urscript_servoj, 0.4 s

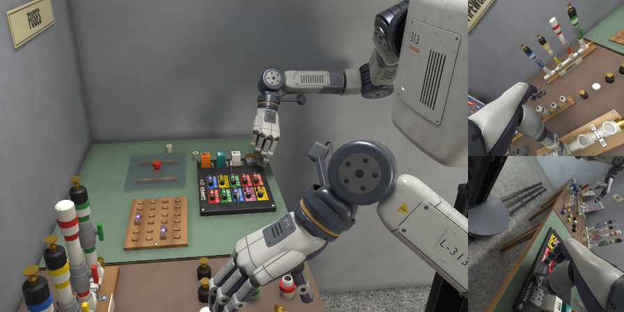R joints -26 48 22 110 89 -79 -96, 344 -389 56, 25 0 -97, 0 100 0, 14, tips 15 26 125, 15 65 126, 7 44 69, -10 41 60, -21 40 55. L joints 16 53 -11 130 41 -89 37, 471 298 204, 0 1 -100, -100 0 0, 96, tips 15 12 123, 21 -106 124, 4 -106 125, -13 -107 122, -28 -104 102. Torso joints 752. Base. Camera 557 707 629, -10 -88 -46, -99 11 0
servoj([-0.4622, 0.8435, 0.3797, 1.9145, 1.5599, -1.3870, -1.6812]) # right
rq_move(219) # right
set_thumb([0.015, 0.026, 0.125]) # right
set_index([0.015, 0.065, 0.126]) # right
set_middle([0.007, 0.044, 0.069]) # right
set_ring([-0.010, 0.041, 0.060]) # right
set_little([-0.021, 0.040, 0.055]) # right
servoj([0.2729, 0.9312, -0.1969, 2.2757, 0.7181, -1.5513, 0.6504]) # left
rq_move(0) # left
set_thumb([0.015, 0.012, 0.123]) # left
set_index([0.021, -0.106, 0.124]) # left
set_middle([0.004, -0.106, 0.125]) # left
set_ring([-0.013, -0.107, 0.122]) # left
set_little([-0.028, -0.104, 0.102]) # left
set_torso([0.752])
set_base([0.000, 0.000, 0.0000])

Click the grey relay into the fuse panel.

servoj([-0.0536, 1.0132, 0.0367, 1.6015, 1.6569, -1.6216, -1.5226]) # right
rq_move(255) # right
set_thumb([0.016, 0.031, 0.124]) # right
set_index([0.016, 0.061, 0.124]) # right
set_middle([0.006, 0.044, 0.069]) # right
set_ring([-0.010, 0.040, 0.061]) # right
servoj([0.2688, 0.9336, -0.1928, 2.2783, 0.7197, -1.5497, 0.6510]) # left
set_base([0.000, 0.000, -0.0003])
